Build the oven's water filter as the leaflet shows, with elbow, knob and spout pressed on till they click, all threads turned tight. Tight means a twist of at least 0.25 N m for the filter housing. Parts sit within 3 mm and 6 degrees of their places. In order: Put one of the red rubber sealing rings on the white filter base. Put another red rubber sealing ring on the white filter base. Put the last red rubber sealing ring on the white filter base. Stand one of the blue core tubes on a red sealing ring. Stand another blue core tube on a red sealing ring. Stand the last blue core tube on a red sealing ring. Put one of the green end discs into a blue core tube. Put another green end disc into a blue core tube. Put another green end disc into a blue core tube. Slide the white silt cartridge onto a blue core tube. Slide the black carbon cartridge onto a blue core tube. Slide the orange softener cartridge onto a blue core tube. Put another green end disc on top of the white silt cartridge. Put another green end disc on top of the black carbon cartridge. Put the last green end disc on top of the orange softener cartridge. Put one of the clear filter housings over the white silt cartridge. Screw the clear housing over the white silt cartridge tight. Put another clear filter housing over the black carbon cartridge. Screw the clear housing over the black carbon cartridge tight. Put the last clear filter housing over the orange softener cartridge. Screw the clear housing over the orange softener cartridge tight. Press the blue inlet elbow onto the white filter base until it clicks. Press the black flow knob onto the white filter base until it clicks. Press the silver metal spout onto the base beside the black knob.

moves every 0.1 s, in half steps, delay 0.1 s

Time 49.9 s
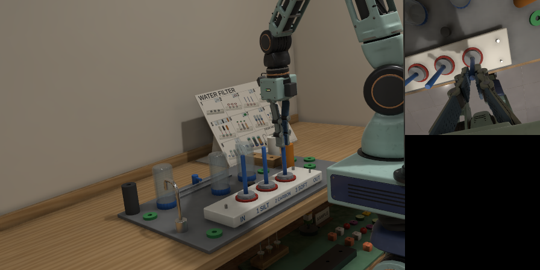C513 R549584566500600500573500569011e581455509

R500510500
R500510500
hold
R500504500
hold
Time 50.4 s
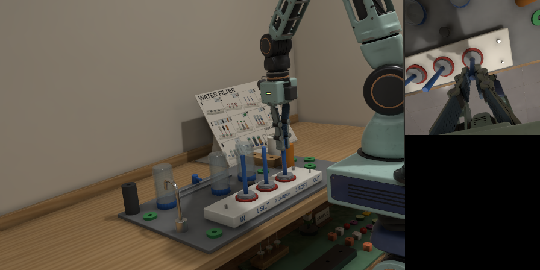C513 R549586566500600500573500569011e579456510

R500500500
hold
R500500500500500500513
hold
hold
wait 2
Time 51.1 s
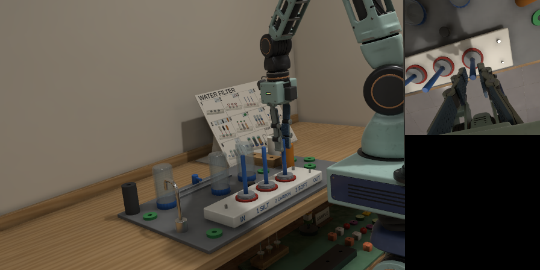C513 R549586566500600500573500569024e579456510

hold
R500486500
R500464500
R499444504500502500500
R497436513500504500500
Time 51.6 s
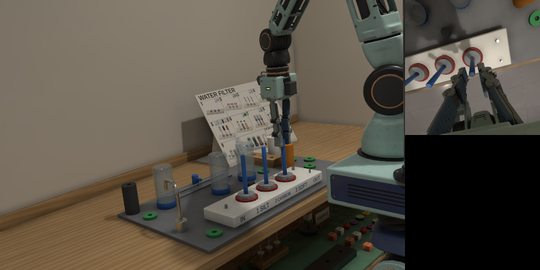C513 R549580567500600500573500568024e584455507

R493450529500510500506
R487474550500518500500
R482498572499530499523e434518535
R477516589500540500500
R475522598500548500530
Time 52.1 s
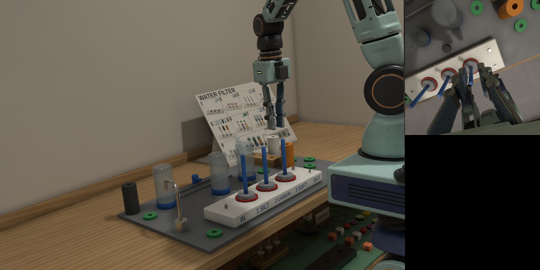C513 R545574582500600500586500551024e574458513

R478524600501552501500
R477526595501548501500
R479526581501540501500
R483538568501532501500
R486564555503522500500
